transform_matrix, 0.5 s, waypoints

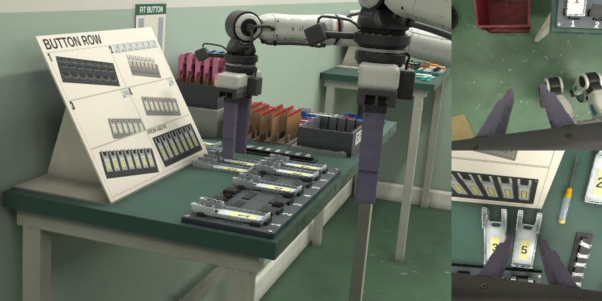R 594 -246 27, 0 0 -100, -23 -97 0, 52. L 327 297 122, 0 0 -100, 0 -100 0, 51. Base. Camera 346 1271 379, 17 -96 -22, -98 -19 6
right matrix: 0.972 -0.233 0.003 0.594 -0.233 -0.972 -0.004 -0.246 0.003 0.003 -1.000 0.027; gripper: 0.052
left matrix: 1.000 0.004 -0.002 0.327 0.004 -1.000 -0.001 0.297 -0.002 0.001 -1.000 0.122; gripper: 0.051
base: 0.000 0.000 0.000

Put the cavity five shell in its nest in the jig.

right matrix: 0.973 -0.233 0.003 0.595 -0.233 -0.973 -0.004 -0.246 0.004 0.003 -1.000 0.013
left matrix: 1.000 0.004 -0.002 0.327 0.004 -1.000 0.000 0.297 -0.002 0.000 -1.000 0.122
